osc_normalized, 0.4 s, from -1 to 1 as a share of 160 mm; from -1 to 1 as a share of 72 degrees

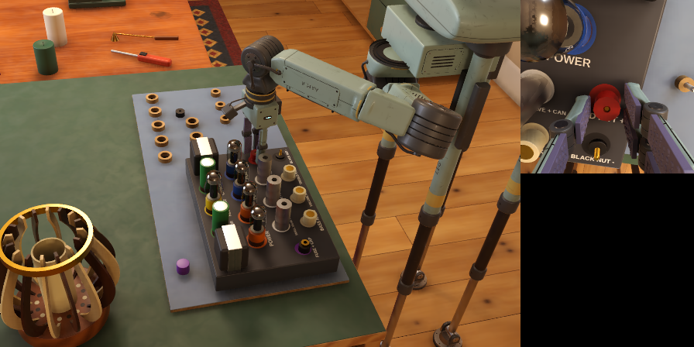R 570 72 85, 0 0 -100, 18 -98 0, 32. Base. Camera 881 1125 952, -22 -73 -65, -97 24 6

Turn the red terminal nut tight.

[0.000, 0.000, 0.000, -0.001, -0.001, 0.626, 0.46, 0.000, 0.000, 0.000]
